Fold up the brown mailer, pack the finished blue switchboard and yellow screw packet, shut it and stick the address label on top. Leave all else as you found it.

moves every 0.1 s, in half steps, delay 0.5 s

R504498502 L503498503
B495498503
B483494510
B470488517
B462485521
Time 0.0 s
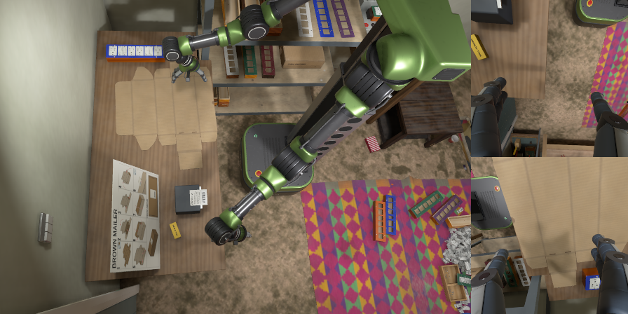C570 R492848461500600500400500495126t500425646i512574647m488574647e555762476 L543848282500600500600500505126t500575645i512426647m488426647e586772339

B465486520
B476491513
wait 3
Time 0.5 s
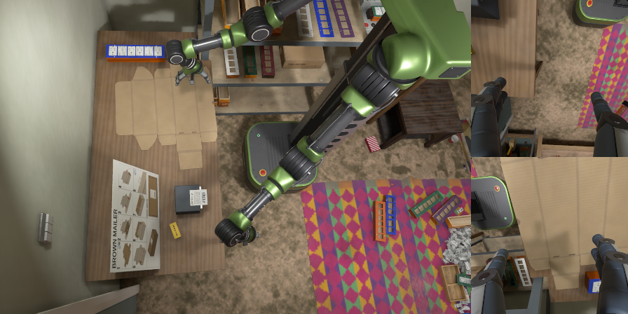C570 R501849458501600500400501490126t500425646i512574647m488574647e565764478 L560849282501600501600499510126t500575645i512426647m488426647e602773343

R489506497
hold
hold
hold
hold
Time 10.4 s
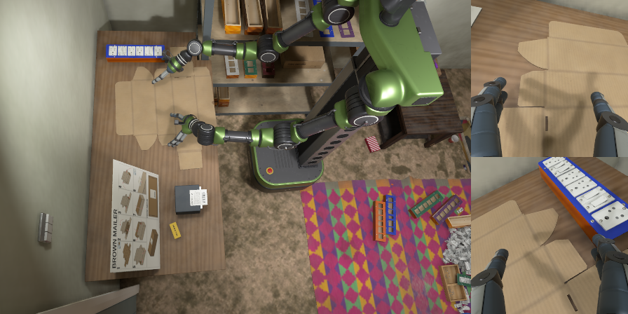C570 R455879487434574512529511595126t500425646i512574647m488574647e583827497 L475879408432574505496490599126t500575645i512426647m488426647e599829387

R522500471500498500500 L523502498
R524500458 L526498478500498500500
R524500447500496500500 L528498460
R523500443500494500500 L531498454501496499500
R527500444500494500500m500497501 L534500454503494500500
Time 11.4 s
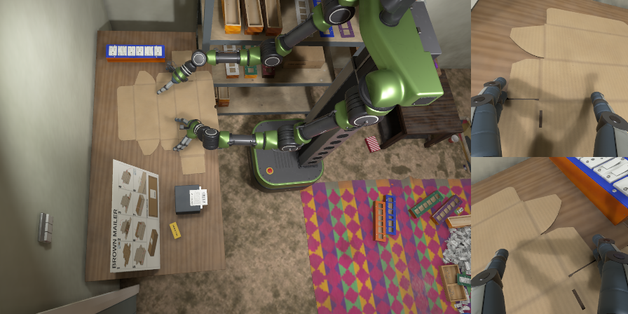C570 R461884476433574511526510596126t500425646i512574647m488576646e589831493 L482884403432574504494490599126t500575645i512426647m488425646e607833386

R546500459499494499500m500495502 L553500483500492500500m500502501
R546502459 L553500483500492500500
R549502462499500501500 L552500479
R552502467499504501500 L549500473501494501500m500503501
R557502482497508500500m500494502 L545500466501498501500
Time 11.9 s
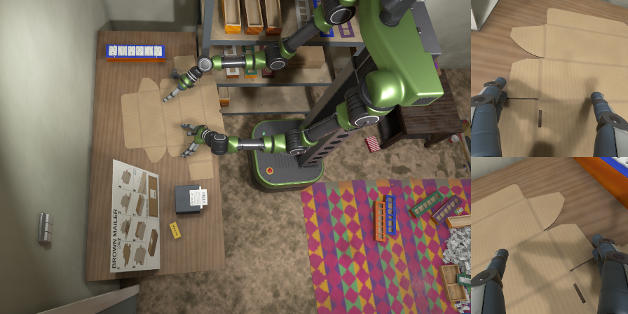C570 R469884466432573506519510598126t500425646i512574647m488574646e596834491 L491884397432573500489490599126t500575645i512426647m488426647e617838385

R560502496497512500500 L542500463m500504501
R559502510497514500500m500495502 L542500469501506499500
R559504519497516500500 L543500479501512499500
R559504524497514500500m500500501 L544500497501518499500m500498500
R556504527497514500500m500502500 L542500510500520500500m500497499
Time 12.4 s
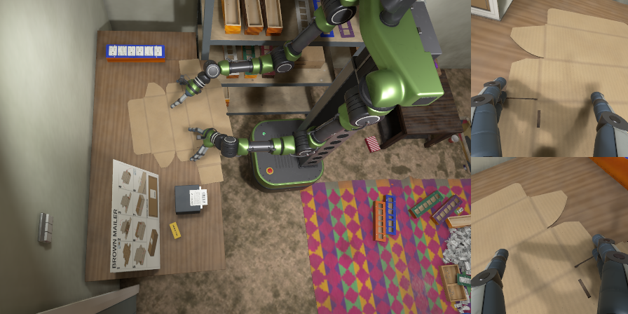C570 R479884459432573506519509598126t500425646i512574647m488574646e605838490 L501884392432573497485490598126t500575645i512426647m488426647e628841385

R540504520m500503499 L531500515500516500500m500497499
R524504513 L518500510m500498499
Rm500504498 Lm500498500
R503500506m500505498 L501496501m500498500
R497478506m500506498 L497474497
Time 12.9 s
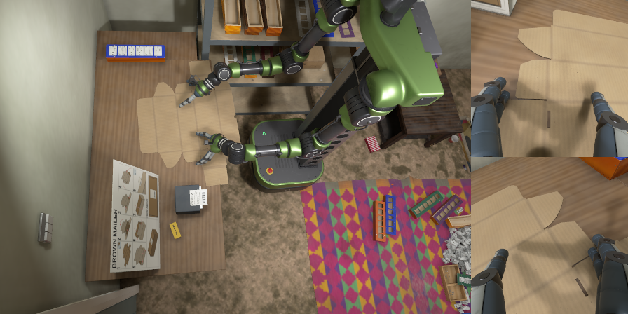C570 R491884462433573512528509596126t500425646i512574647m488569649e617841492 L510884389432574503493490599126t500575645i512426647m488428647e634842384

R493456507m500506497 L492452494
R491454505m500503499 L492452494m500501500
Rm500500499 L496470496
Rm500499501
hold
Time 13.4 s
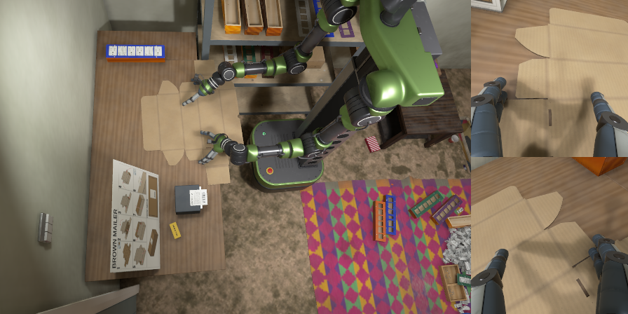C570 R493883464434574513530510595126t500425646i512574647m488573647e620842493 L512884390433574506497490599126t500575645i512426647m488425647e635842384

hold
Rm500499500
R501498501
hold
L503498503
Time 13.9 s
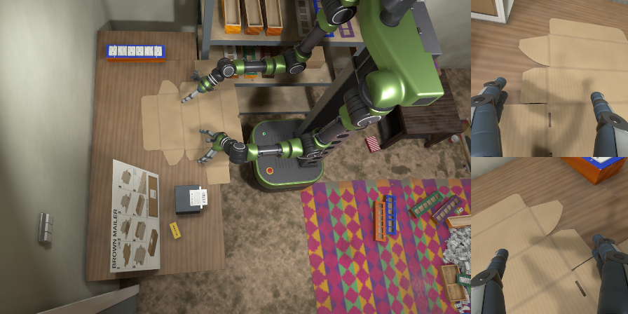C570 R492878464433573513530510595126t500425646i512574647m488575647e619842493 L510878389433574506497490599126t500575645i512426647m488426647e634842384

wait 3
R493510515 L497514508
R484522526500498500500 L494528514500498500500
R487532527 L497536517
R495536515 L501534516
R508528503 L509524516
R517516492 L514514515
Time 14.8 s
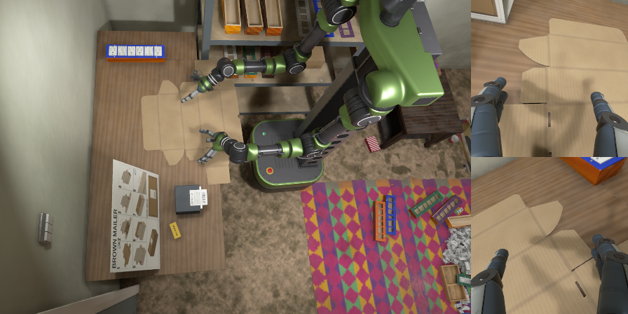C570 R492878465433573513530510595126t500425646i512574647m488574647e619842493 L510878389432574506497490599126t500575645i512426647m488426647e634842384

R519508485 L513506505
R516502482 L510502493
R512502481 L507500485500502500500
R510502482499502499500 L505500482
R509500486 L502500484
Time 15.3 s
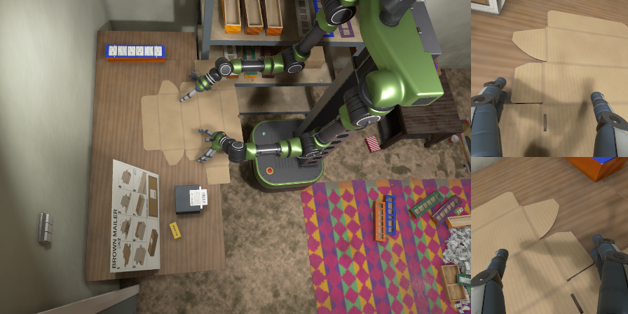C570 R490884468433574513529510595126t500425646i512574647m488574647e618841493 L510884393433574505496490599126t500575645i512426647m488426647e635842385

R506496492m500497502 L500496492
R499472499m500496502 L496474493
R491450503 L493450493
R490450504 L493450493
Rm500500499
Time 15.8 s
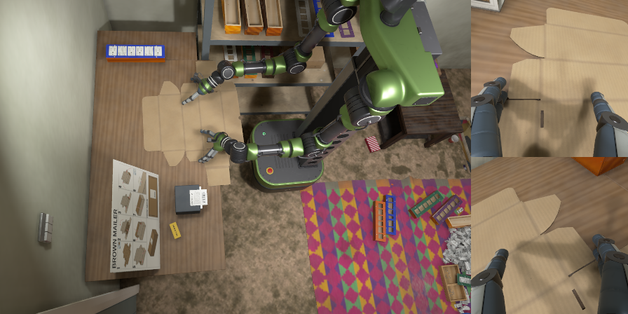C570 R493885465434574513530510595126t500425646i512574647m488576646e620842493 L512884391432574505497490599126t500575645i512426647m488426647e635842384

Rm500501499
hold
Rm500501500
hold
R500498500503498497500 L522498509501498499500
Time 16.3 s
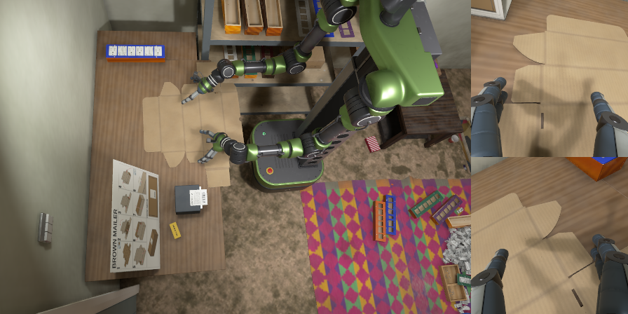C570 R492878464434574513530510595126t500425646i512574647m488573647e619842492 L511878389433574505497490599126t500575645i512426647m488426647e634842384

R496500501505492490500 L562496524500492497500
R490500504506486486500 L598492537499486496500
R486502505506482480500 L620488546499482496500
R483504508508480479500 L626484549499482496500
R481504509506480478500 L627484550499484496500
R478504512506480478500 L626490552500486494500
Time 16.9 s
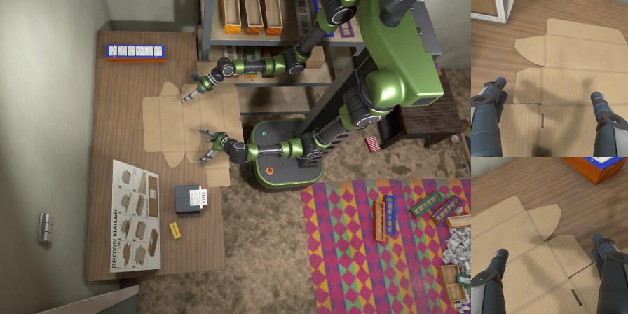C570 R492878464434574513530509595126t500425646i512574647m488574647e617841492 L512878390433574505496490599126t500575645i512426647m488426647e637842385

R477504511506480478500 L626496554502488496500
R477504514508478476500 L623506557503488494500
R477504514506476475500 L620518560504490496500
R478502515506474475500 L613534561506492497500
R480502516506472472500 L607550561506494497500
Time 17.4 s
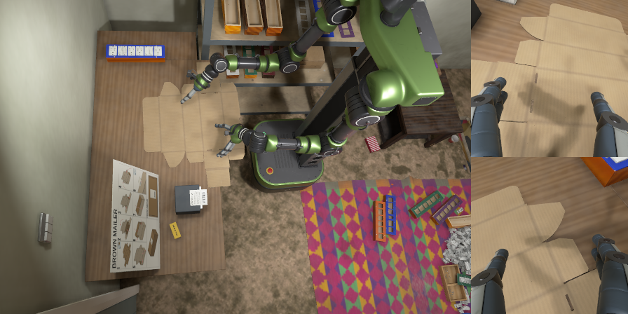C570 R488879465444582509518502598126t500425646i512574647m488574647e607839492 L536875399435576497484491598126t500575645i512426647m488426647e663842387

R484500518508470471500 L594568562504494499500
R490500521509466466500 L578584562500492503500
R497498523511462468500 L548586568498492510500
R502498523512462469500 L515572577498494516500
R508498523512464472500 L491552583498496518500
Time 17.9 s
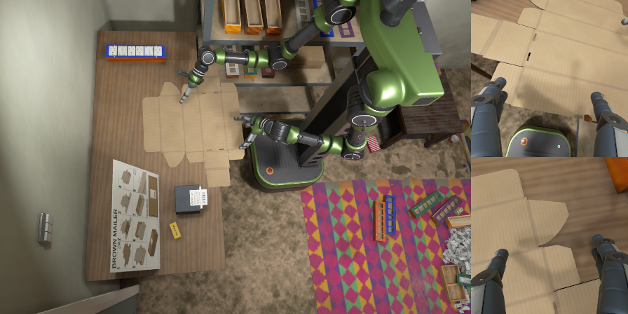C570 R484880468457590505501495600126t500425646i512574647m488574647e592832492 L560879411438578493476489597126t500575645i512426647m488426647e685835377

R508498514509476480500 L485530566500498514500
L492514541
R506498503502494496500 L500504517501500504500
hold
hold
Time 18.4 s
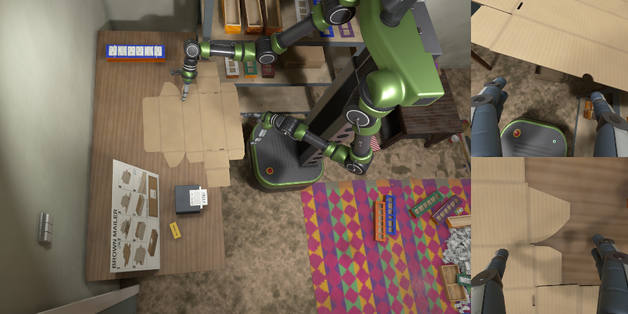C570 R483881472477597504475490596126t500425646i512574647m488574647e576822493 L571895424435575489471489595126t500575645i512426647m488426647e678835363

hold
hold
R500518500 L487500498
R501534501 L476500498
R501542501 L466500496
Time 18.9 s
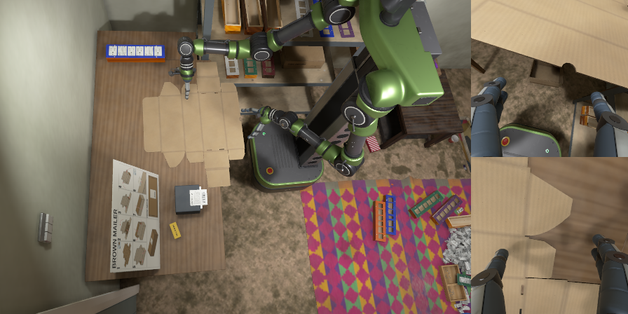C570 R484881474483598505466490593126t500425646i512574647m488574647e573819493 L569897431431572489471488595126t500575645i512426647m488426647e673837363

R503536500 L463492496
R503524500 L466454496500498508500
L472412496497498517500
L472382496495500524500
Rt500502501 L466372493495500527500
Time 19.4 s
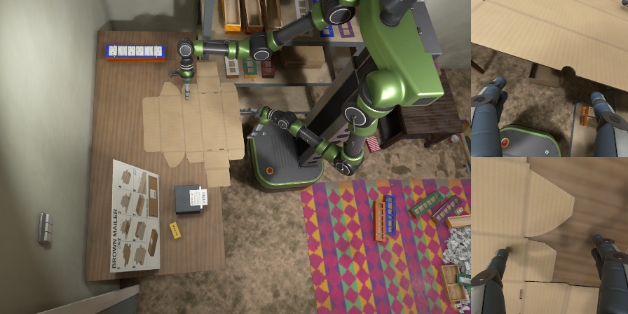C570 R483885474483599505466490593126t500425646i512574647m488574647e572819493 L566898430432572489471488595126t500575645i512426647m488426647e673837366

L454370492497500523500
Rt500503501 L442372491498498518500
L428378491
L415388489
Rt500503502 L403398487
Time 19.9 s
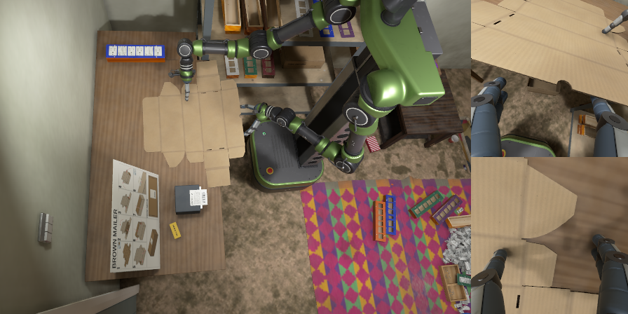C570 R483886474484599501466493594126t500423645i512574647m488574647e571818494 L560882430424564488473487595126t500575646i512426647m488426647e674837367

L393410486
L383426484t500501499
Rt500504502 L376438482
L370456482t500502499
L373468482
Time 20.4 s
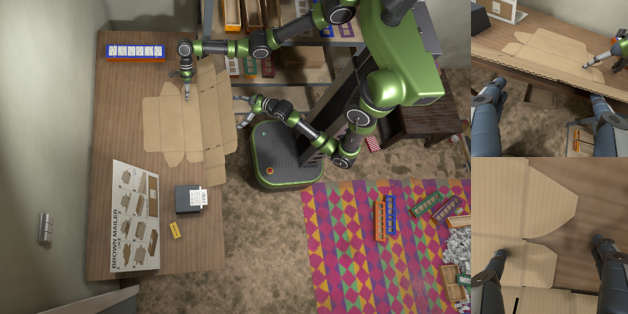C570 R483886474484599501465494594126t500424645i512574647m488574647e571818494 L545858428420558486473486595126t500574646i512426647m488426647e668840375

L407482486t500501500
L458492493
L531504504
R506516497510502502500t500505502 L593516511
L631534514t500499501
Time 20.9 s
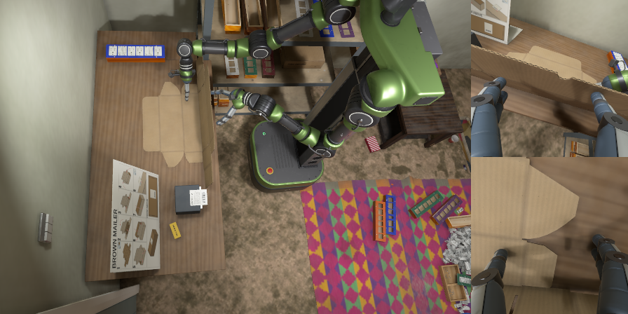C570 R483886474484599501465494594126t500424645i512574647m488574647e571818494 L520846425420558486474486595126t500576645i512426647m488426647e646843387

L643548514
R504516499t500505501 L638568515
L630586515
L616604512t500499500
L602618511500500497500
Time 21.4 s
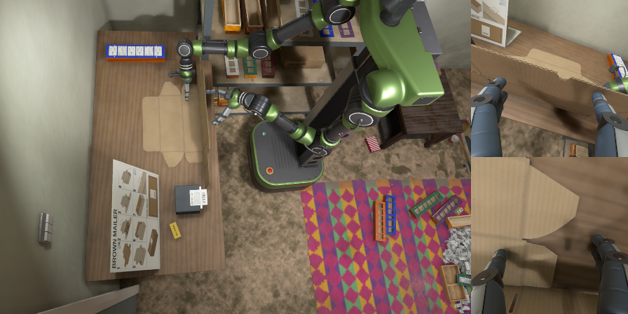C570 R483886474484599501466494594126t500424646i512574647m488574647e571818493 L525847426419558486474485595126t500576645i512426647m488426647e651843385

L579630508502500493500
Rt500505503 L556630507502502487500
L534596504
L518554502
hold
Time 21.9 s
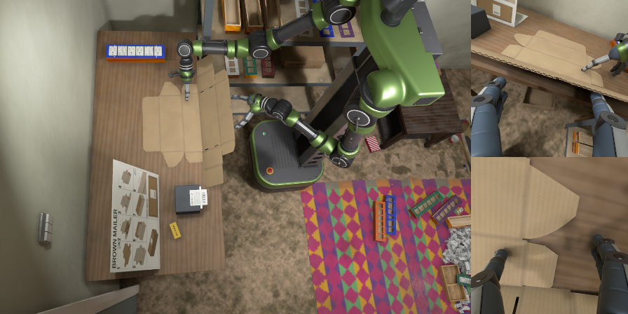C570 R483886474484599501466494594126t500425645i512574647m488574647e571817493 L551865428420558486473486595126t500575646i512426647m488426647e672839371

hold
L500502500
Rt500506502
R509496495t500510501i500492500m500492500
R517462486508506503500t500507502i500498501m500498501 L499500499
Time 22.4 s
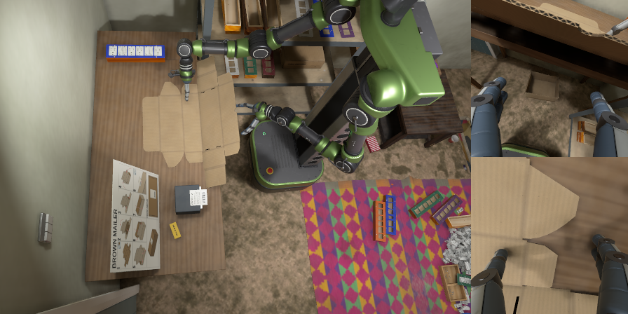C570 R483886474484599501466494594126t500424645i512574647m488574647e571817493 L559882429423562487473486595126t500575646i512426647m488426647e673838367

R538440470506512503500t500512504i500492502m500492502 L500500497
R561438445500518503500t500520504i500485503m500485503 L502498496
R586454422494522503500t500526503i500479503m500479503 L504498496500502503500
R599472407493524501500t500493497i500504498m500504498 L502498496
R606482400491524503500t500487496i500509497m500509497
R606488397490524501500t500496498i500502499m500502499 L499500496
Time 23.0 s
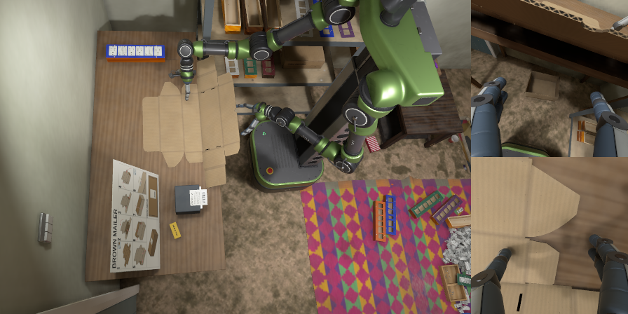C570 R485882472484599503468492594120t500432647i512569648m488569648e575821492 L558883429423562487473486595126t500575646i512426647m488426647e673838367

R600502416490520501500t500496497i500502498m500502498
R588524450t500502500i500498500m500498500
R570548481t500512501i500491501m500491501
R554566499t500498499i500502499m500501499
R538568502
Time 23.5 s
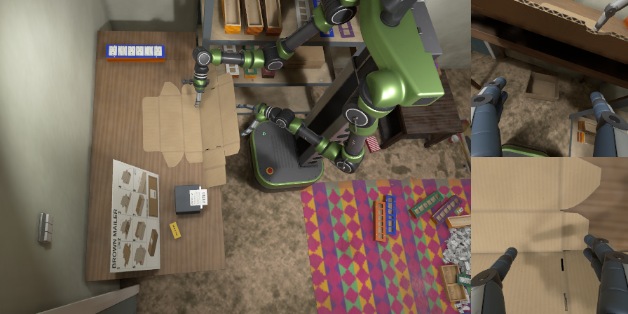C570 R504876454483598502484495599107t500438647i512562648m488563648e594833488 L558883428422562488474486596126t500575646i512426647m488426647e674837367

R524558502t500491498i500506498m500506498
R517550503m500505499 L492488500
R514542506497502497500 L477472499
Rt500497500m500504500 L463458499t500502499
Rm500504500 L453454497
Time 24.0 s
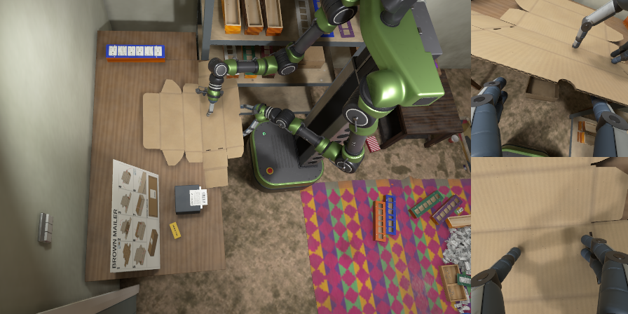C570 R517884447482598500489498599103t500440646i512560647m488560647e608839488 L558883428422562488474486596126t500575646i512426647m488426647e675837367

Rt500496499 L444458496504500502500
L437466494t500504499
Rm500504501 L434476494t500504499
Rt500497500 L431486494t500503499
L442494494
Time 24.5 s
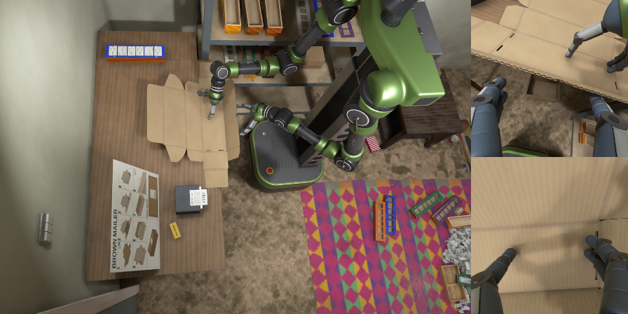C570 R518887447481598500490498599108t500438646i512563646m488562646e609839489 L554879427423562487474488596126t500573646i512426647m488426647e673838371

L460500496t500500499
Rt500498500 L484488498
L506466500t500499500
L518444502t500498501
L525432501t500498501
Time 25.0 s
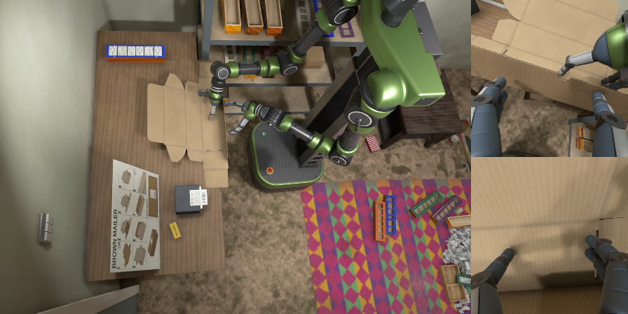C570 R518887447481598500490498599111t500436645i512563646m488563646e609839489 L541874426422562489475486596126t500577645i512426647m488426647e666841378

Rt500499500 L529436475507494490500t500498501
L530448430521486472500
Rm500503500 L530464389534478457500
L529476368542472449500
L525488366547470448500
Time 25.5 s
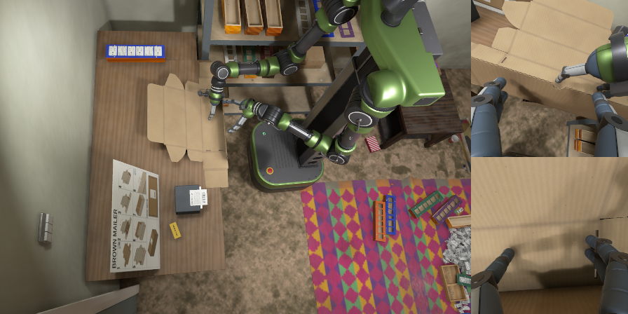C570 R518887447481598500490498599111t500435646i512563646m488563647e609839489 L542867426422561489475486596126t500576645i512425646m488426647e667841378

L516502372548470449500
Rm500502500 L508516380551470449500
L497530390552472451500
L486538401552472451500
L477544412555476451500
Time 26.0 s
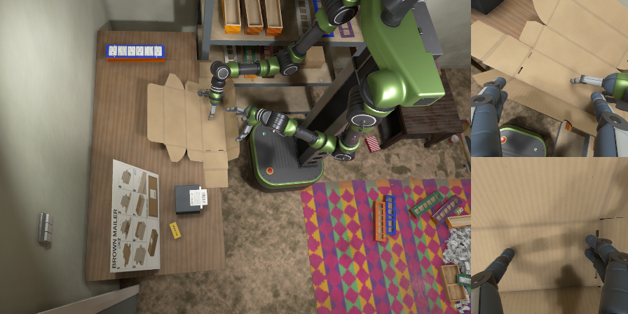C570 R518887447481598500490498599111t500435646i512563646m488563647e609839489 L548860406442582495456474586126t500575645i512426646m488426647e670841384

L468546423555478451500
Rt500500499 L461546435556478452500
Rt500500499m500502501 L453546448556478452500
Rt500501500 L446546460558478453500
Rt500500501 L437548471555474456500
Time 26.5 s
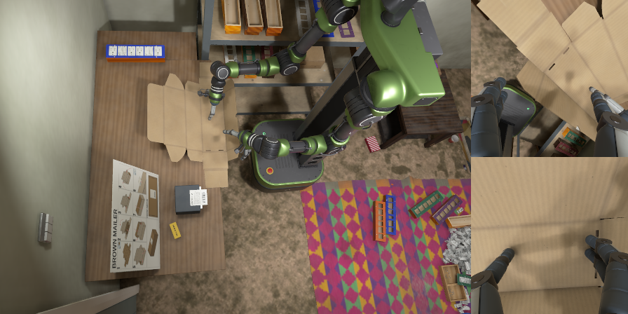C570 R518887447481598500490498599111t500435646i512563646m488563646e609839489 L548866385473594521430466563126t500575645i512426646m488426647e654843388

Rm500501501 L430554478554468458500
L440548486543468467500
L459530492527478480500
L482514498
Rm500501500
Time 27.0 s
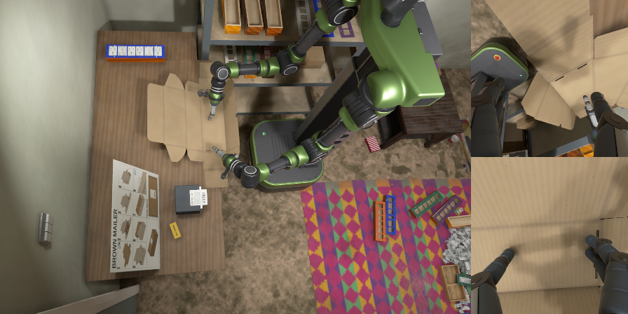C570 R518887447481598501490497599110t500436645i512563646m488564647e609839488 L539876375498583556412472538126t500575645i512426646m488426647e631841377

Rm500501500
R507526507m500499500
Rm500499500 Li500493497m500493497
Li500484491m500484491
Li500484491m500484491
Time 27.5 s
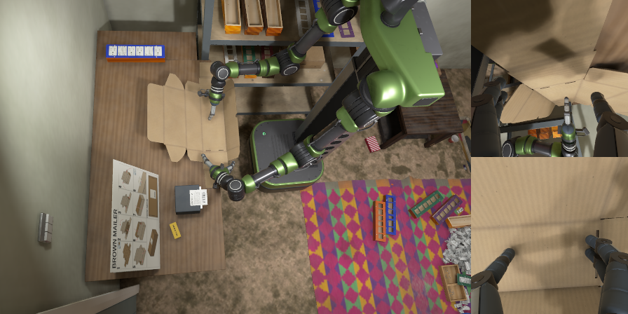C570 R518887447481598500490498599110t500436646i512563646m488564647e609839489 L531882373500570571404480520126t500575645i512426646m488426647e622838372

Li500484490m500484490
Li500487491m500486490
Li500489492m500489492
Li500492493m500492493
Rm500499501 Li500495496
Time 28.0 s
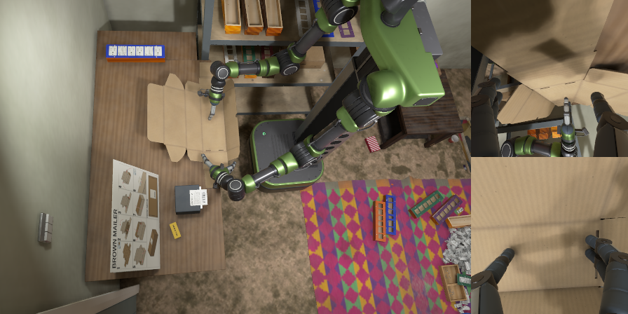C570 R518887447481598500490498599111t500435645i512563646m488564646e609839489 L531882373500570571404480520126t500575645i512413640m488413640e622838372

Rm500499502
hold
Rt500501500 Lm500499500
hold
hold
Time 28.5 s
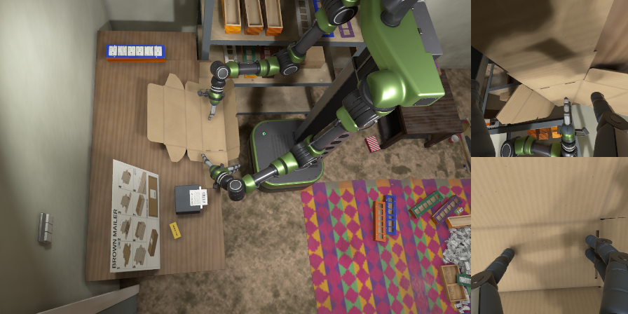C570 R518887447481598500490498599111t500435645i512563646m488564646e609839489 L531882373500570571404480520126t500575645i512398629m488398629e622838372

Rt500501501
Rm500498501
L498500504
hold
hold
